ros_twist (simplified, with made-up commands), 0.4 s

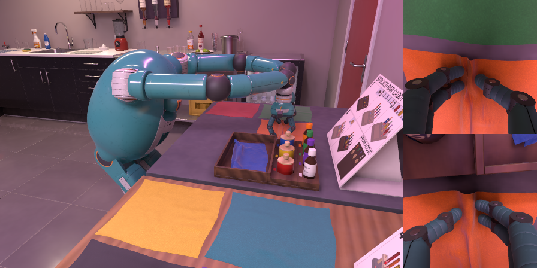R 618 16 17, -1 0 -100, -100 1 1, 19, tips 0 -20 145, 12 15 146, -12 19 146. L 616 205 16, -1 0 -100, 100 1 -1, 13, tips 0 15 144, 12 -16 146, -12 -15 146. Base. Camera 665 -1117 485, -30 87 -38, 95 32 -2

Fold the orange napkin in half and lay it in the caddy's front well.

right_twist: {linear: {x: 0.000, y: 0.000, z: 0.000}, angular: {x: 0.00, y: 0.00, z: 0.00}}
right_gripper: {position: 0.022}
right_thumb: {thumb_x: 0.000, thumb_y: 0.000, thumb_z: 0.000}
right_index: {index_x: 0.000, index_y: 0.012, index_z: 0.001}
right_middle: {middle_x: 0.000, middle_y: 0.000, middle_z: 0.000}
left_twist: {linear: {x: -0.001, y: -0.001, z: 0.001}, angular: {x: 0.00, y: 0.00, z: 0.00}}
left_gripper: {position: 0.015}
left_thumb: {thumb_x: 0.000, thumb_y: 0.000, thumb_z: 0.000}
left_index: {index_x: 0.000, index_y: 0.000, index_z: 0.000}
left_middle: {middle_x: 0.000, middle_y: 0.000, middle_z: 0.000}
cmd_vel: {linear: {x: 0.000, y: 0.000}, angular: {z: 0.000}}
